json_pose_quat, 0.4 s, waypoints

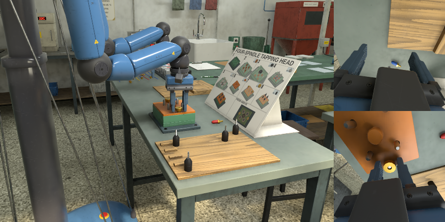R 397 -72 81, 0 0 -100, 99 -10 0, 34. L 432 361 115, 0 0 -100, 100 -2 0, 94. Base. Camera 126 -1031 415, 22 92 -33, 97 -23 0
{"right": {"position": [0.397, -0.072, 0.081], "rotation": [0.002, -0.743, -0.669, 0.000], "gripper": 0.034}, "left": {"position": [0.432, 0.361, 0.115], "rotation": [0.001, -0.714, -0.701, 0.001], "gripper": 0.094}, "base": [0.000, 0.000, 0.000]}

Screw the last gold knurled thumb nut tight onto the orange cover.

{"right": {"position": [0.396, -0.072, 0.081], "rotation": [-0.001, -0.385, -0.923, 0.001]}}
